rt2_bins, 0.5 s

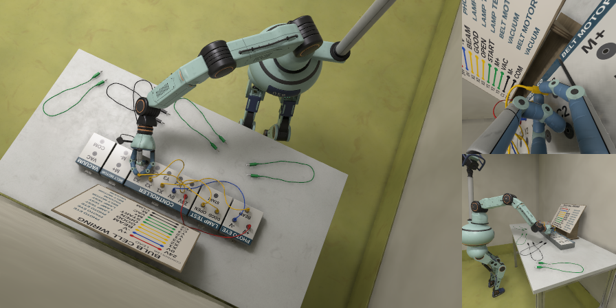R 518 -553 82, 94 0 -33, -33 13 -94, 17, tips 0 28 99, 13 1 143, -7 4 142. Base. Camera 871 -331 1531, -31 8 -95, -9 99 11

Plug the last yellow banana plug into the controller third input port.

0 130 129 132 128 128 128 251 128 128 128 128 128 128 128 128 128 128 128 128
